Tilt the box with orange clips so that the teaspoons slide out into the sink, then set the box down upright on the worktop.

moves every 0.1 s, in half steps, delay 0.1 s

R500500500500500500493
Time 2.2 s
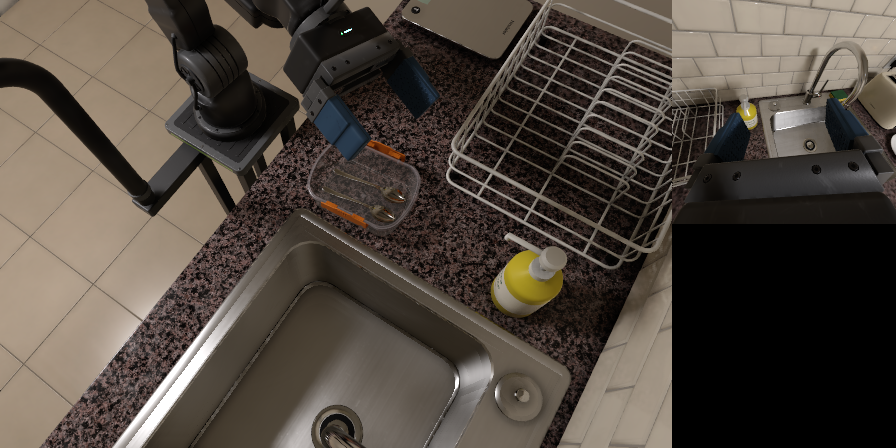C567 R509605315558528424430469435094

R504508503502502500500
R507520507506504499485
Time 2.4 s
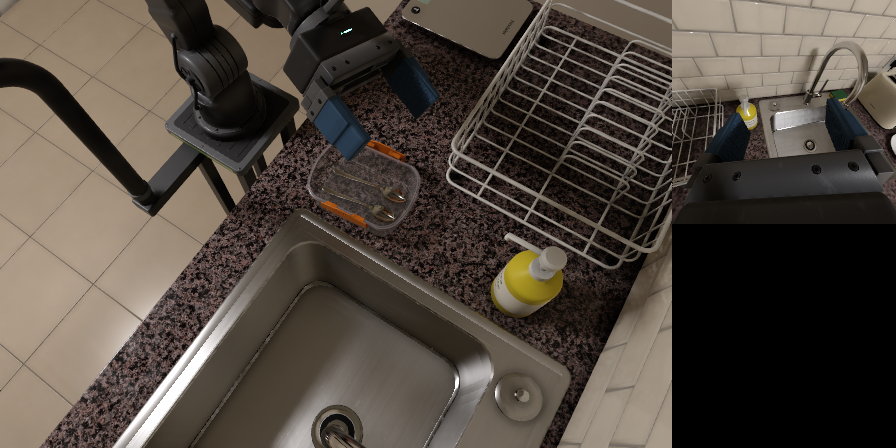C567 R509605315558528424430469435094

R513542517515508497500
R521564527523512497490
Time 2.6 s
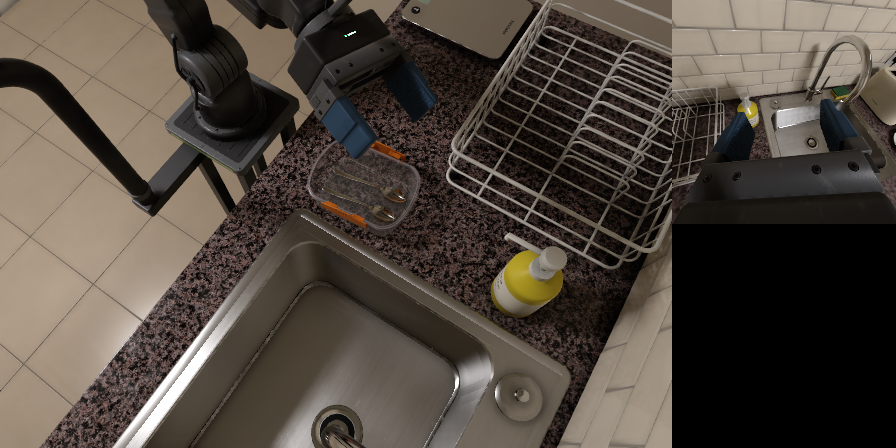C567 R509608316557530423429471436079

R528580534527518497500
R529588539527520497493
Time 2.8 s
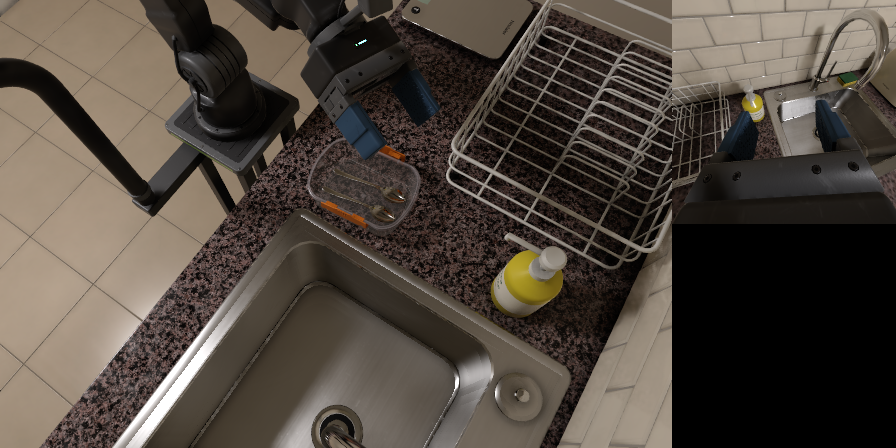C567 R512615319553537424425478437072

R528592542527522497500
R526592544527522497493
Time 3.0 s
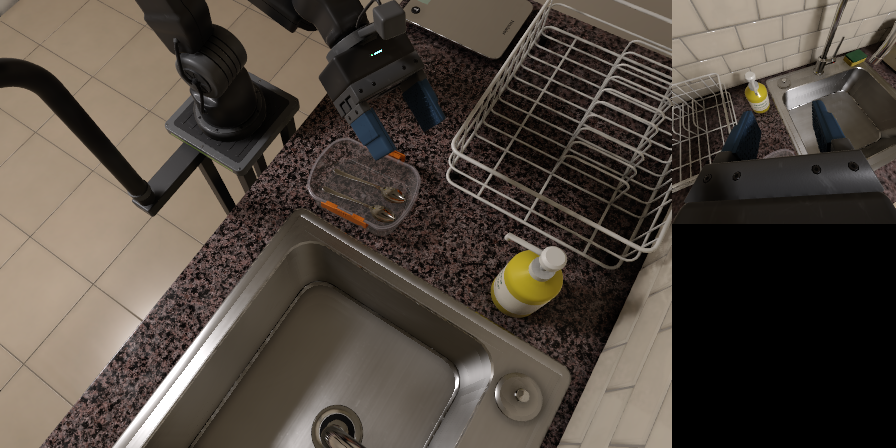C567 R515625324548544424420485442064

R523592548527524499500
R521592549525524499493
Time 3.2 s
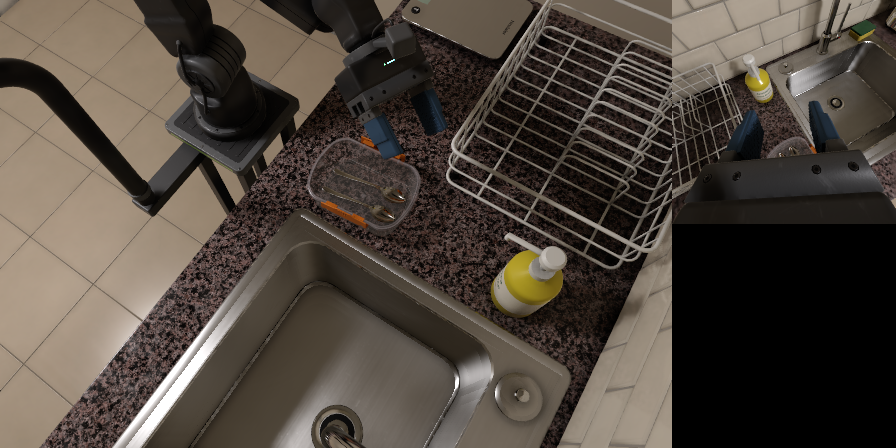C567 R518634329542551425415491447057

R519592549523526499500
R517592546520528500500
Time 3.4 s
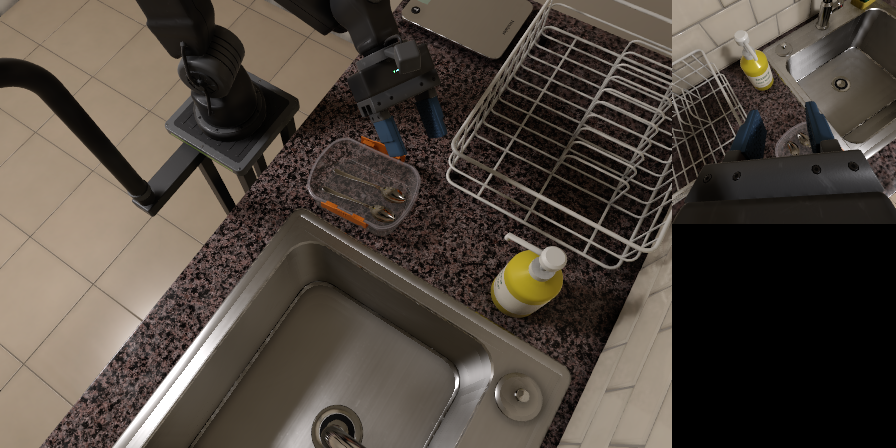C567 R520644334535557426411496455050

R512586539516528501500
R507574528514526501500
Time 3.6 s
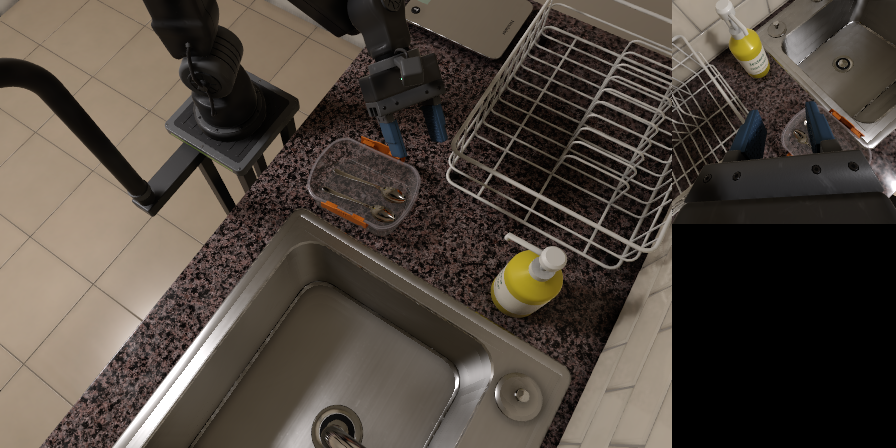C567 R522654339527562426407498464050

R503556517510520500500
R500536508506514501500
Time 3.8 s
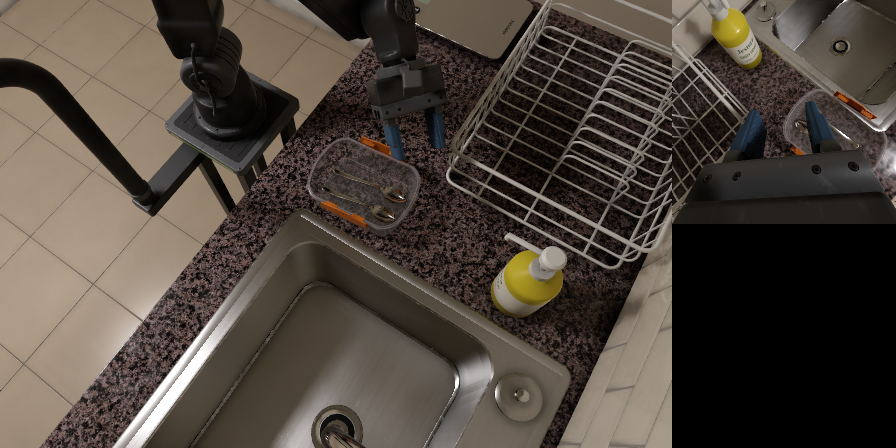C567 R522661341520565427404500473050

R499518504504508501500
R500506500
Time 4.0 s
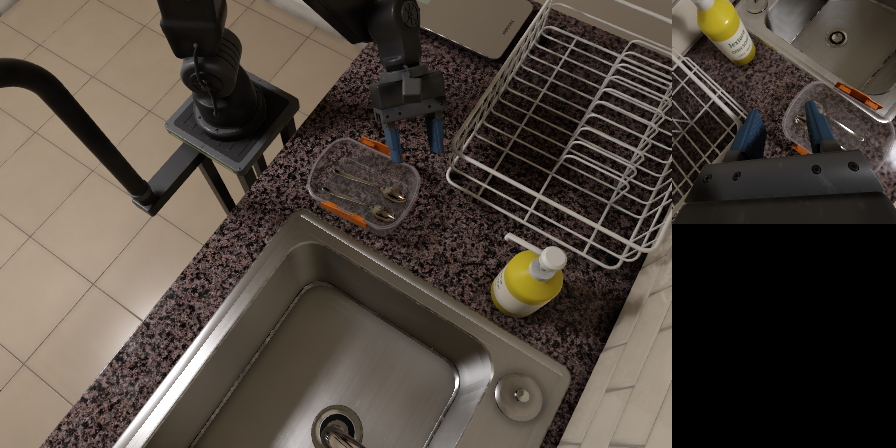C567 R522664342517567427403500477050

hold
hold
R500502500
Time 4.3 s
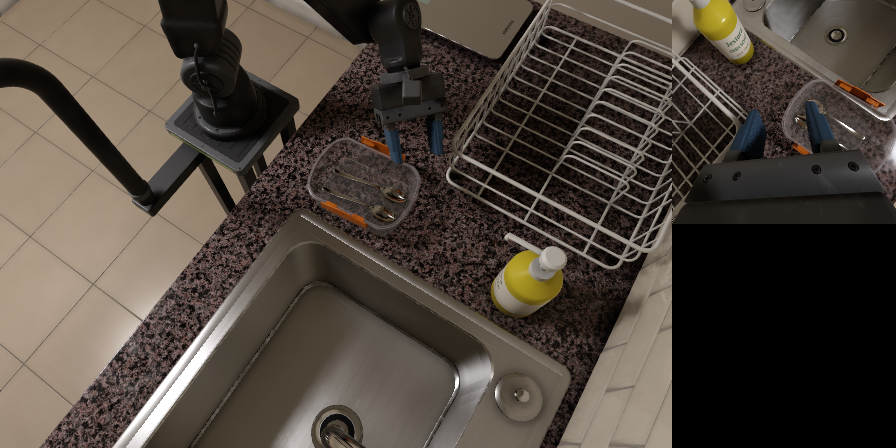C567 R522665342516567428402500478050

R500512498
R503528496
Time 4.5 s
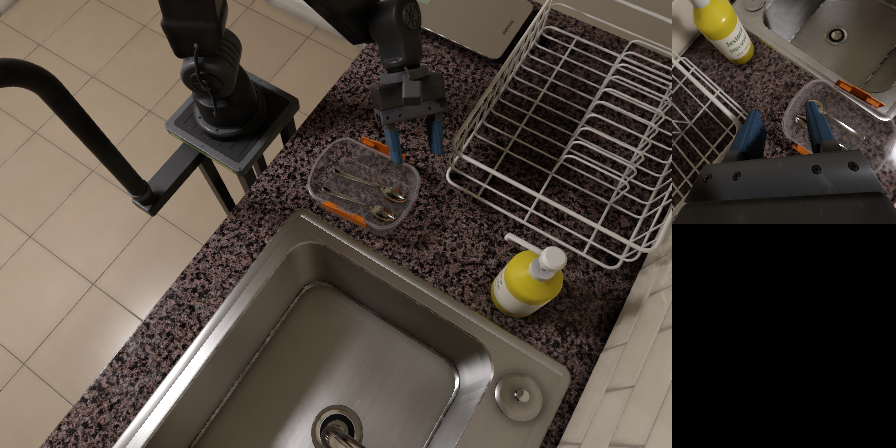C567 R522665342516567428402500478050

R507550493500502500500
R508566491
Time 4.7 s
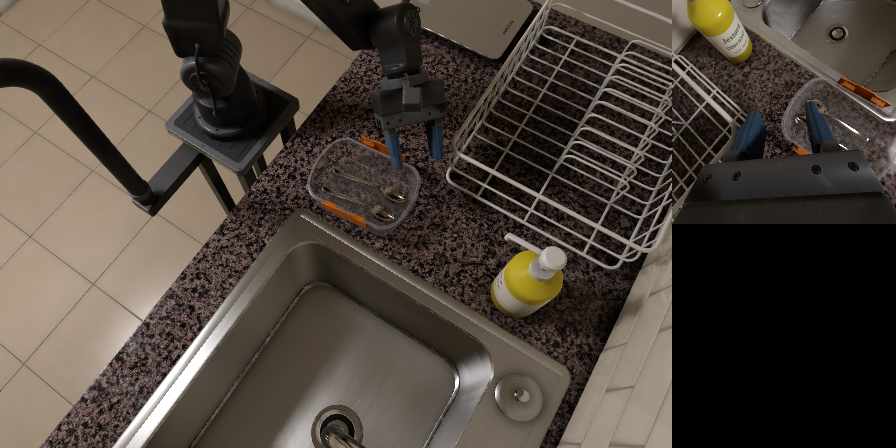C567 R523669341516567428402500478050

R506568491
R506558493
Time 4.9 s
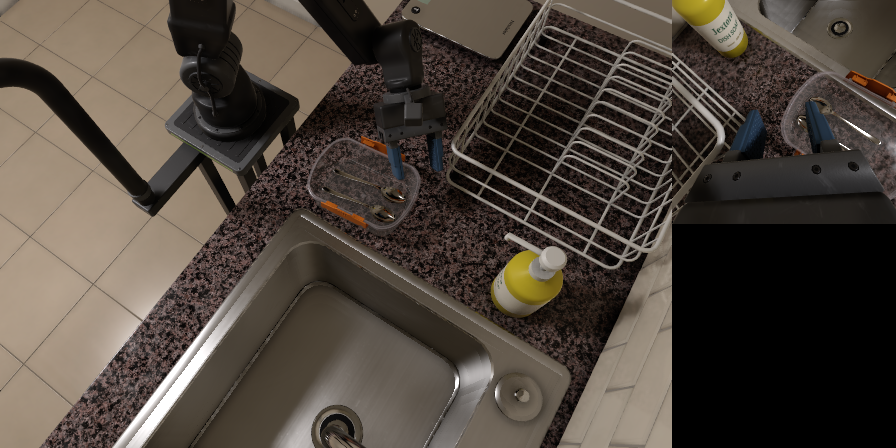C567 R523676340515567427402500479050

R505540495
R504524499500502500500
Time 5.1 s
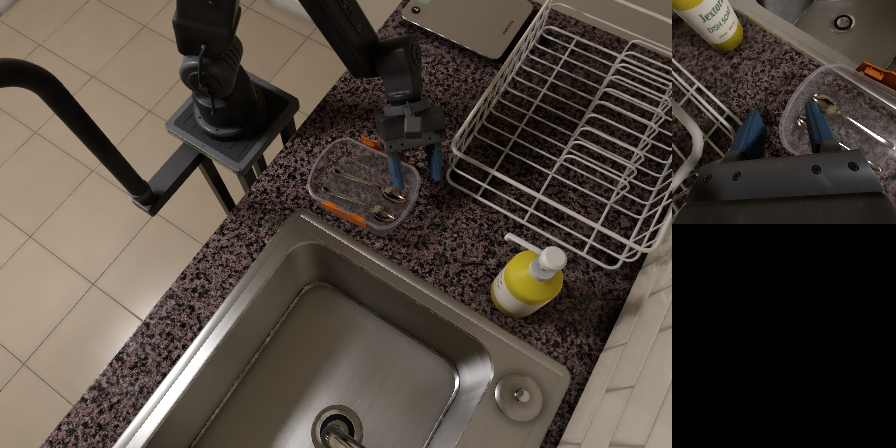C567 R524682340515567427402500479050

R502510500
hold
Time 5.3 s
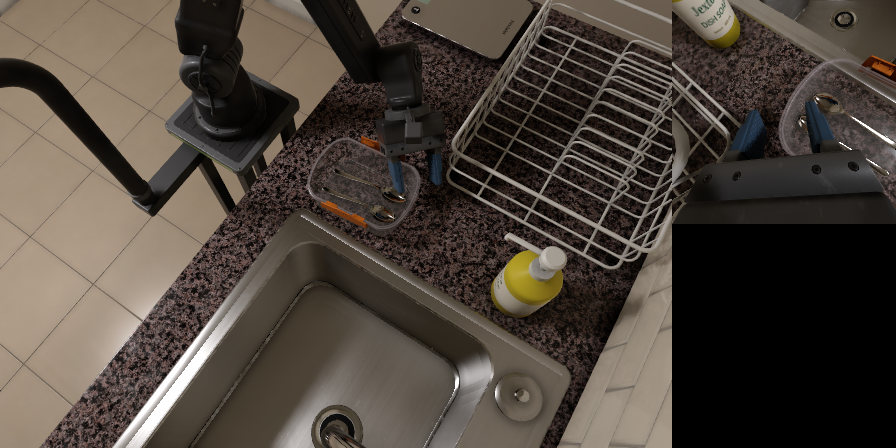C567 R524684339515567427402500480050

hold
R500500500500498500460
R500500500500500500460
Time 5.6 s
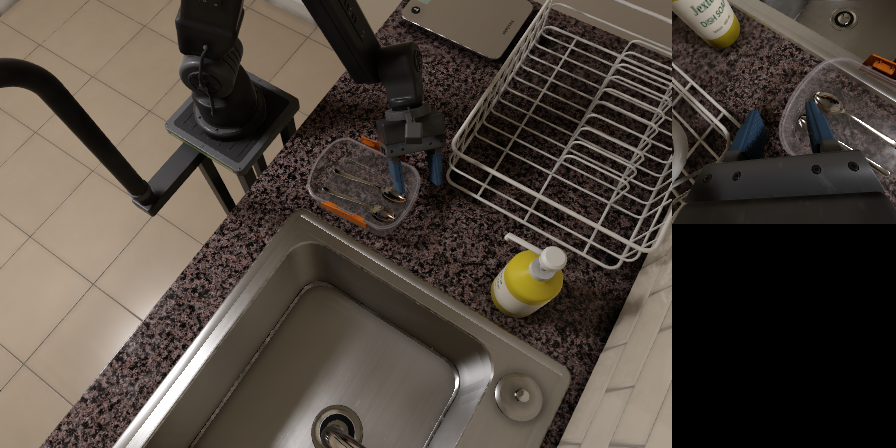C567 R524684339515567427402500480050

R500500500500500500460
R500500500500500500460
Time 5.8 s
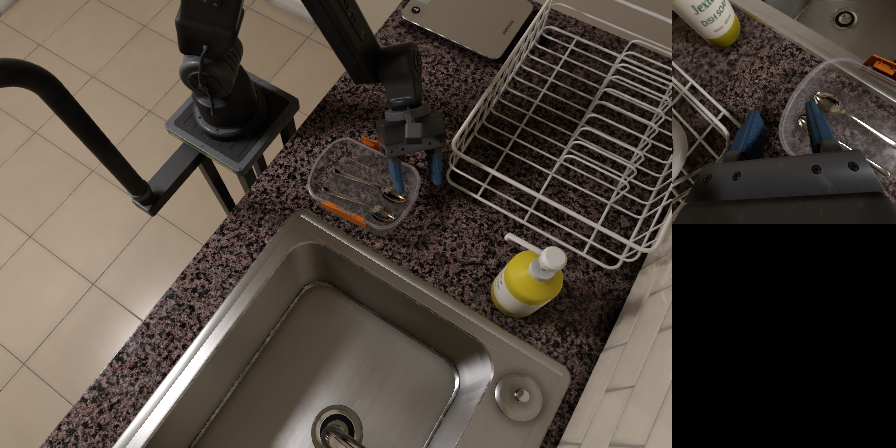C567 R524684339515567427402500480048

R500500500500500500461
hold
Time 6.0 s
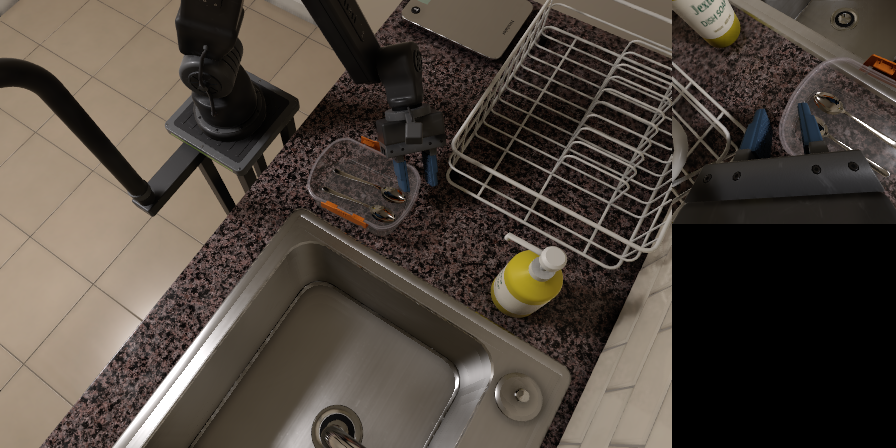C567 R524684339515567427402500479030

hold
hold
